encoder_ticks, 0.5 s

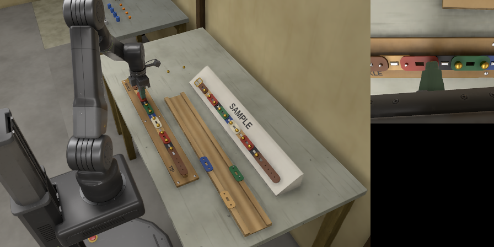R joints -61 41 93 0 46 56, 347 381 55, 0 0 -100, 8 -100 0, 0. Torso joints 476. Base. Camera 83 -791 1020, 26 67 -70, 91 -41 -5
1356,2514,3103,2047,2572,2686,0,476,0,0,2048

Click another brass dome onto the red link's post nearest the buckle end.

1396,2581,2949,2033,2654,2654,25,477,0,0,2048
